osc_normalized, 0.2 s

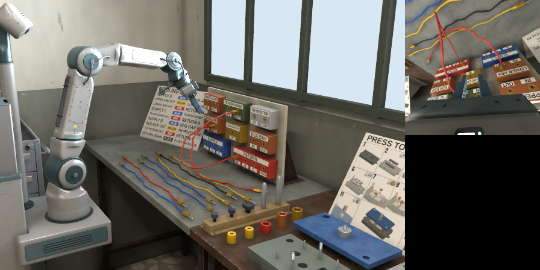R 613 37 263, 49 -15 -86, 29 96 0, 26. Base. Camera -266 -1459 611, 50 83 -25, 86 -51 0

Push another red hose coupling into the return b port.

[-0.070, -0.271, 0.065, 0.024, 0.082, -0.171, 0.53, 0.000, 0.000, 0.000]
